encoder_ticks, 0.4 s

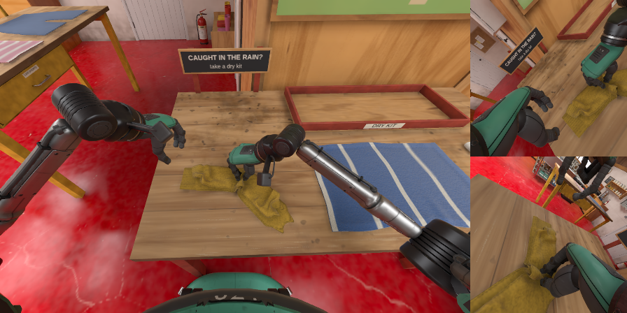R joints 34 32 -47 111 52 -68 -14, 426 -15 837, 1 0 -100, 42 91 1, 2, tips 15 32 125, 25 48 125, 6 49 125, -10 41 58, -22 41 52. L joints 26 47 -21 136 42 -89 31, 420 159 962, 0 -1 -100, -95 31 0, 40, tips 15 -19 124, 23 -74 125, 6 -74 125, -10 -40 66, -21 -39 59. Torso joints 268. Base. Head 0 46. Camera 122 0 1316, 62 0 -78, 0 -100 0
2438,2416,1515,3308,2637,1276,1891,2,15,32,125,25,48,125,6,49,125,-10,41,58,-22,41,52,2339,2578,1805,3593,2523,1032,2396,40,15,-19,124,23,-74,125,6,-74,125,-10,-40,66,-21,-39,59,268,0,0,2048,2049,2570

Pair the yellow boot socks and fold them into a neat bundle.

2488,2424,1557,3393,2655,1177,1992,0,21,77,101,15,27,114,4,29,112,-11,42,56,-22,41,51,2339,2578,1805,3594,2523,1031,2396,40,15,-20,124,23,-74,125,6,-74,125,-10,-41,66,-21,-39,59,268,0,0,2048,2049,2569
